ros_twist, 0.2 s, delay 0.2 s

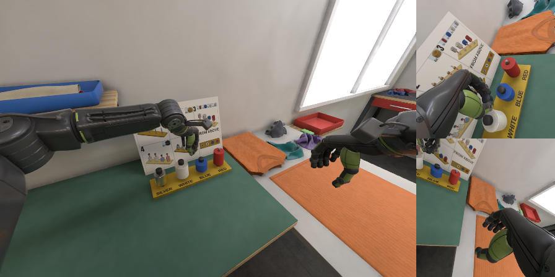R 379 -299 231, -1 0 -100, 100 9 -1, 49, tips 14 15 124, 21 79 125, 4 79 125, -13 80 122, -28 81 110. L 584 64 149, 0 0 -100, -97 26 0, 15, tips 16 -31 124, 21 -61 125, 4 -63 125, -13 -56 122, -28 -59 109. Base. Head 0 32. Camera 111 0 496, 85 0 -52, 0 -100 0

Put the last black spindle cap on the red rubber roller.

right_twist: {linear: {x: 0.000, y: 0.000, z: 0.000}, angular: {x: 0.00, y: 0.00, z: 0.00}}
right_gripper: {position: 0.050}
right_thumb: {thumb_x: 0.000, thumb_y: 0.000, thumb_z: 0.000}
right_index: {index_x: 0.000, index_y: 0.000, index_z: 0.000}
right_middle: {middle_x: 0.000, middle_y: 0.000, middle_z: 0.000}
right_ring: {ring_x: 0.000, ring_y: 0.000, ring_z: 0.000}
right_little: {little_x: 0.000, little_y: 0.000, little_z: 0.000}
left_twist: {linear: {x: 0.090, y: -0.171, z: -0.001}, angular: {x: -0.01, y: -0.01, z: -0.32}}
left_gripper: {position: 0.000}
left_thumb: {thumb_x: 0.000, thumb_y: 0.000, thumb_z: 0.000}
left_index: {index_x: 0.000, index_y: 0.000, index_z: 0.000}
left_middle: {middle_x: 0.002, middle_y: 0.006, middle_z: -0.004}
left_ring: {ring_x: 0.000, ring_y: 0.000, ring_z: 0.000}
left_little: {little_x: 0.000, little_y: 0.000, little_z: 0.000}
cmd_vel: {linear: {x: 0.000, y: 0.000}, angular: {z: 0.00}}
head: {pan: 0.00, tilt: 0.00}
